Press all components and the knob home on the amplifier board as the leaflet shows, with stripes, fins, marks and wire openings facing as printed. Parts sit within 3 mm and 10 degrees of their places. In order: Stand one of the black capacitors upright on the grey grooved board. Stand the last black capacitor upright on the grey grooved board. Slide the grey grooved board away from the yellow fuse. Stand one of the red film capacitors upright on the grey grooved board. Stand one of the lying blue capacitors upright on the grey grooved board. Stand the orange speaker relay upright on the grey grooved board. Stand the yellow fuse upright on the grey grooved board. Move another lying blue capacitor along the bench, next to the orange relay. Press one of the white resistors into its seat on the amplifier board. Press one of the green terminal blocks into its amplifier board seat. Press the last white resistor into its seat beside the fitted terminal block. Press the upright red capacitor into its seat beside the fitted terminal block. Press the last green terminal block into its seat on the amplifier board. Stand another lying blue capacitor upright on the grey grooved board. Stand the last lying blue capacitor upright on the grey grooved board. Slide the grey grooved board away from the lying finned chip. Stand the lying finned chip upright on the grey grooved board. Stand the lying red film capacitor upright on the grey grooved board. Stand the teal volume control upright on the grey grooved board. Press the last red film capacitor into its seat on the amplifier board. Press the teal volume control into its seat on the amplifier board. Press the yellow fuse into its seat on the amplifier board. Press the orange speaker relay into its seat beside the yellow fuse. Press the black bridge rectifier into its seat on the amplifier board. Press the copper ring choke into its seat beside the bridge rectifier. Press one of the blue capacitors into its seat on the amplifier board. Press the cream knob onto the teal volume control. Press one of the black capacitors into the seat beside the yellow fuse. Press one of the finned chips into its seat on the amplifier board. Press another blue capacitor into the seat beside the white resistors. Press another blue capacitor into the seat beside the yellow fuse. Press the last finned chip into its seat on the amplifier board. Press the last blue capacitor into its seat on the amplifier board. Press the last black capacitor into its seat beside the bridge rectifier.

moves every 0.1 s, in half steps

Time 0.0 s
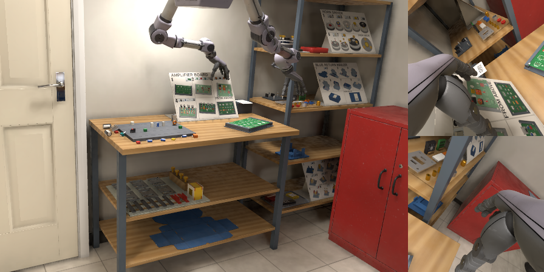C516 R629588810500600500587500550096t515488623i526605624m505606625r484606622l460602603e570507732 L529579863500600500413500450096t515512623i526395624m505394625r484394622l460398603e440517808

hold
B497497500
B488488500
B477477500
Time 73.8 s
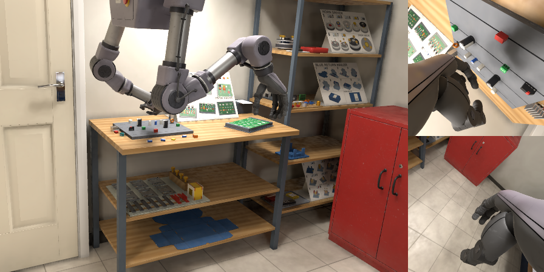C516 R556569579485598485585521549060t515509625i524584626m505584625r486585622l464584610e478554548 L431610746416534541447450432011t515471609i522435610m505456574r489460566l473463559e400549663

L491534477422500549500
L503536470417508540500
L518534464413518531500
L528534460411524523500
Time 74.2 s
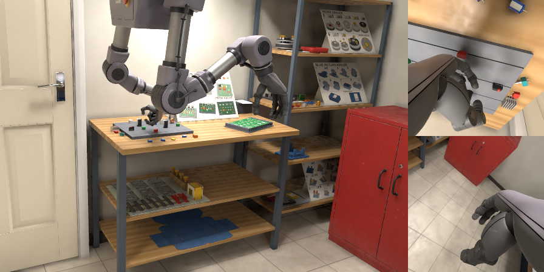C516 R556569579485598485585521549060t515509625i524584626m505584625r486585622l464584610e478554548 L432617739410532530461410480011t515471609i523435610m505456574r489460566l473463559e411552670

L537530457411530511500
L546528456412534501500
L555524456414538493500
L562522456416540487500
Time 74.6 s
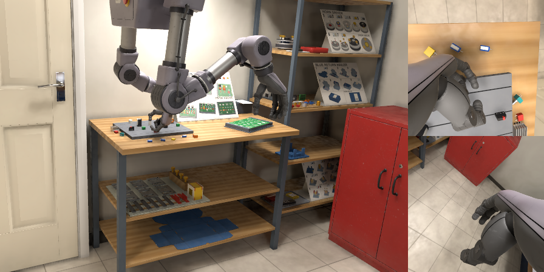C516 R556569579485598485585521549060t515509625i524584626m505584625r486585622l464584610e478554548 L441623731417547528464415538011t515471609i523435610m505456574r489460566l473463559e422553676

L567518456420542480500
L568514457425542472500
L565510461433538470500
L559506467442534469500
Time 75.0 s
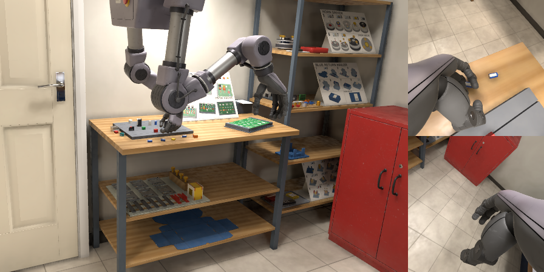C516 R556569579485598485585521549060t515509625i524584626m505584625r486585622l464584610e478554548 L457627721438577517473459587011t515471609i523435610m505456574r489460566l473463559e432552681

L554504470452530470500
L543504474461524474500
L534512480472518480500
L525516487479514484500
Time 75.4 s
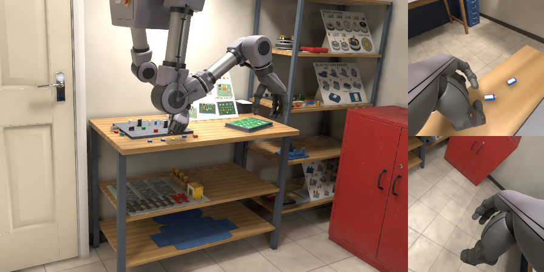C516 R556569579485598485585521549060t515509625i524584626m505584625r486585622l464584610e478554548 L466629717454589506483484597011t515471609i523435610m505456574r489460566l473463559e439551684

L514520492488508491500
L506518499
L500512500
hold
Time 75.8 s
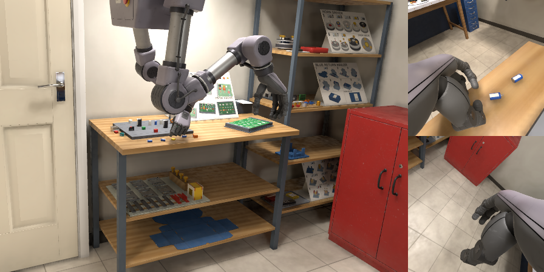C516 R556569579485598485585521549060t515509625i524584626m505584625r486585622l464584610e478554548 L468632715458591503486490599011t515471609i523435610m505456574r489460566l473463559e444550685

hold
hold
L477512500
L457526498
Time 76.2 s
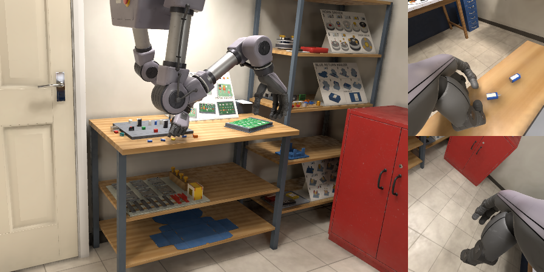C516 R556569579485598485585521549060t515509625i524584626m505584625r486585622l464584610e478554548 L465634715458591503486490599011t515471609i523435610m505456574r489460566l473463559e442550685

L456532496500502500500
L473530498
L490524499
L497518499
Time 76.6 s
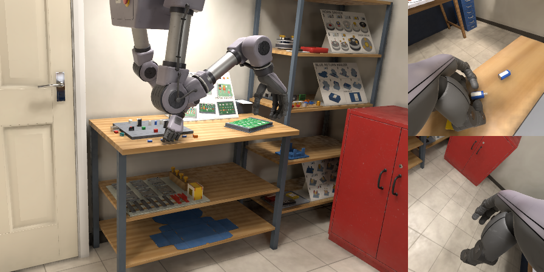C516 R556569579485598485585521549060t515509625i524584626m505584625r486585622l464584610e478554548 L460640715458591503487490599011t515471609i523435610m505456574r489460566l473463559e441550685

L500510500
L500506500
hold
Lt500498500i500501501
Lt500495500i500504501
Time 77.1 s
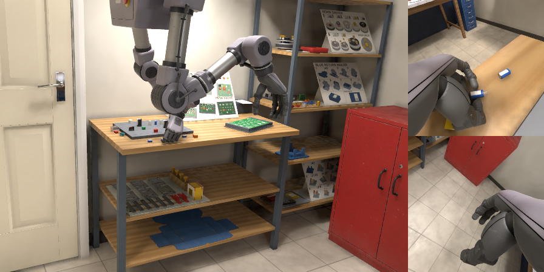C516 R556569579485598485585521549060t515509625i524584626m505584625r486585622l464584610e478554548 L460640715458591503487490599010t516471608i523435609m505456574r489460566l473463559e442550686

hold
Li499504500
Li499504500
Li500504501
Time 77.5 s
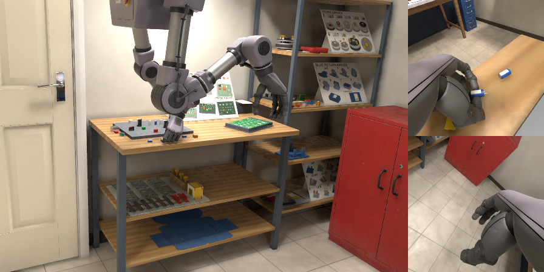C516 R556569579485598485585521549060t515509625i524584626m505584625r486585622l464584610e478554548 L460640715458591503487490599003t516466608i522439609m505456574r489460566l473463559e442550686

Lt499499501i500504501
Lt499502501i500499501
Lt499500499i500501499m500500498r500500499l500500499
Lt499499499m500500497r500500497l500500497
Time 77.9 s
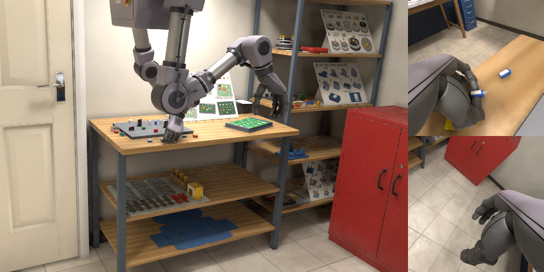C516 R556569579485598485585521549060t515509625i524584626m505584625r486585622l464584610e478554548 L460640715458591503487490599003t516466607i522441608m505456573r489460565l473463559e442550686

Lt500498500i500502500m500500497
Lm500500497r500500497l500500497
Lm500500497r500500497
hold
